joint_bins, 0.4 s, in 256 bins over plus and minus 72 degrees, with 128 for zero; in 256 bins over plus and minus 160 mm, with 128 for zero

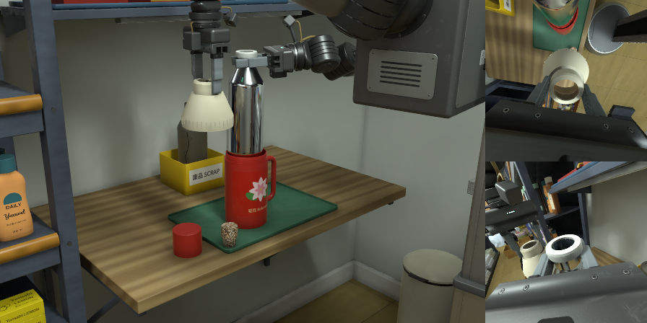R joints 58 29 -84 125 13 -40 55, 509 59 418, 60 80 -7, 80 -60 0, 42. L joints 122 27 -118 117 -66 19 78, 472 200 386, 1 -1 -100, -99 17 -1, 58. Torso joints 909. Base. Camera -328 975 588, 63 -70 -32, -74 -67 0

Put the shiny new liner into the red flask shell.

112 127 122 113 142 148 111 81 128 128 128 128 128 128 128 107 128 128 128 128
